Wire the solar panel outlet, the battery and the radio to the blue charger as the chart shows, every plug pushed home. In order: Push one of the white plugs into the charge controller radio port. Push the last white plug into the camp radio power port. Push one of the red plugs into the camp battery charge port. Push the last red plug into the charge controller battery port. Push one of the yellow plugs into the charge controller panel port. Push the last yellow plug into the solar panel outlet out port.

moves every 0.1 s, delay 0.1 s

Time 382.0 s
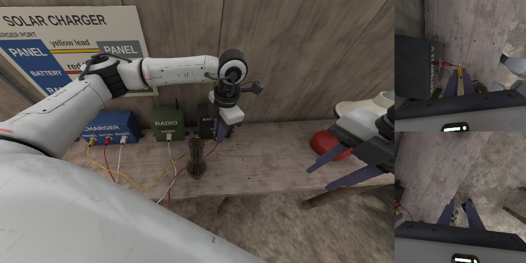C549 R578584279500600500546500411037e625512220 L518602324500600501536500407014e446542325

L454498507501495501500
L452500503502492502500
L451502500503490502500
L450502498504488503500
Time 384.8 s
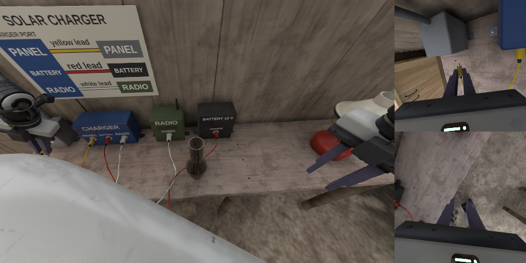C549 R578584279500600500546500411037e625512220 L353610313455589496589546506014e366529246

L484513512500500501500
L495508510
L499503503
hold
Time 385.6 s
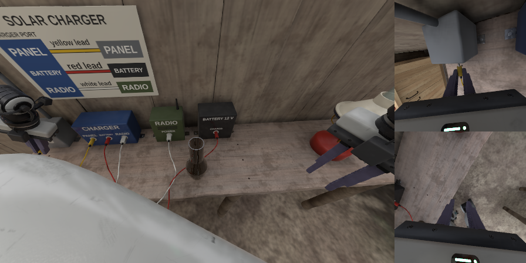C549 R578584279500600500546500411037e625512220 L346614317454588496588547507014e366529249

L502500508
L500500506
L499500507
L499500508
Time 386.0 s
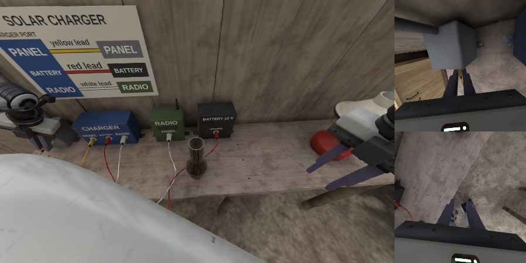C549 R578584279500600500546500411037e625512220 L347614320454588496588547507014e367530252

L500500510
L500501512
L499501513
L499501514
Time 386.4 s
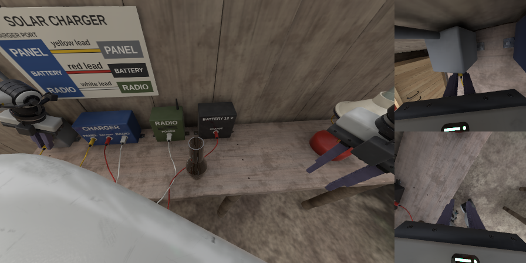C549 R578584279500600500546500411037e624512220 L346614322454588494588547507014e367531256

L499501513
L499501509
L500501504
L500501499
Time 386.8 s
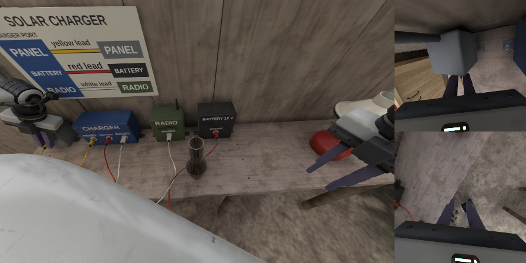C549 R578584279500600500546500411037e624512220 L346614323454588494588547507014e367531258

L501501498e499501492
hold
hold
L501500498500500500519
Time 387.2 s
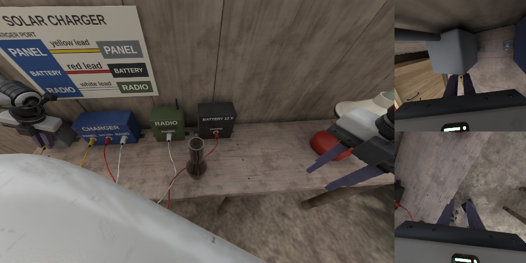C549 R578584279500600500546500411037e625512220 L346614323453588497588547507014e367531255

hold
L501500499
L501500499
L501499500
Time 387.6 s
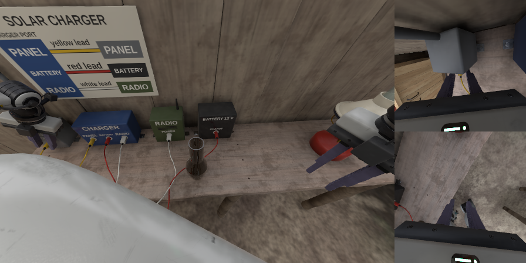C549 R578584279500600500546500411037e625512220 L347614323453588497588547507033e367531254

L505490498
L511479496500500500517
L517469493500500498500
L522463489500500496500e499501483
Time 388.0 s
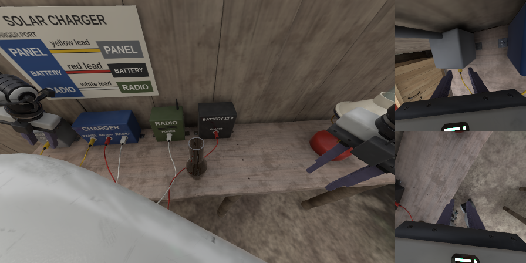C549 R578584279500600500546500411037e625512220 L350608321453588497588547507050e367530253

L524460483500500494500
L524461479500500492500e501494478
L521467481499500493500e502485482
L516476485499500495500e503482487
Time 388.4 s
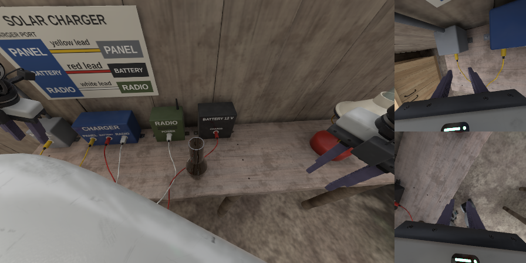C549 R578584279500600500546500411037e625512220 L360590314462593498592538507050e367529244

L509488492e502489493
L503496498500499498500e501495497
hold
hold
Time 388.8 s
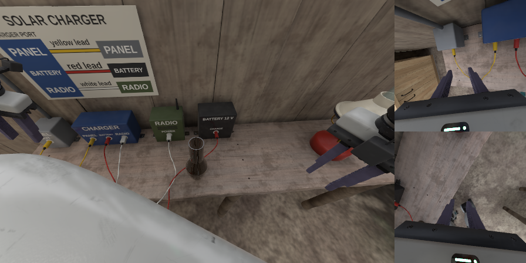C549 R578584279500600500546500411037e625512220 L364585311466594498594534507050e367524240

hold
hold
hold
hold
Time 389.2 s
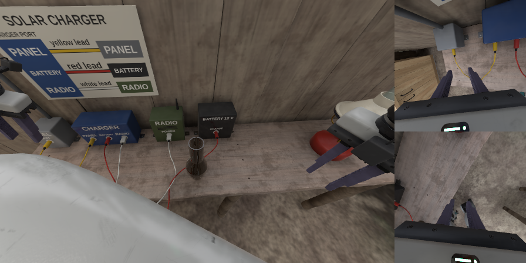C549 R578584279500600500546500411037e625512220 L364585311466594498594534507050e367524240

hold
hold
hold
hold
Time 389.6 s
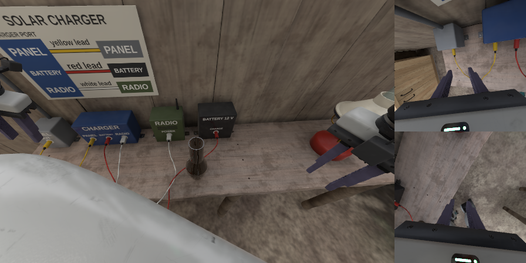C549 R578584279500600500546500411037e625512220 L364586311466594498594534507050e367524240

done
